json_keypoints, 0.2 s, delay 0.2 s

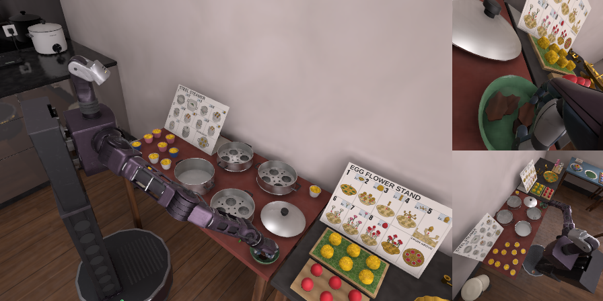R 466 -590 16, 0 0 -100, 87 -50 0, 24, tips 13 14 90, 13 64 91, 5 37 58, -9 35 51, -18 34 47. Base. Camera -71 -1013 1044, 47 64 -61, 83 -56 4
{"arm": {"points": [465.8, -589.9, 136.2, 446.9, -579.6, 16.1, 484.6, -601.3, 16.2], "thumb": [13.2, 14.2, 90.3], "index": [13.4, 63.9, 91.0], "middle": [5.3, 36.7, 57.7], "ring": [-8.7, 34.6, 51.5], "little": [-18.2, 34.0, 46.5]}, "base": [0.0, 0.0, 0.000]}

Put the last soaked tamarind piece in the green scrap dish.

{"arm": {"points": [465.8, -588.1, 154.7, 445.4, -576.7, 34.7, 485.8, -600.4, 34.7], "thumb": [12.3, 11.1, 90.4], "index": [13.4, 67.1, 90.7], "middle": [5.2, 36.7, 58.2], "ring": [-8.9, 34.8, 51.4], "little": [-17.1, 33.8, 46.4]}}
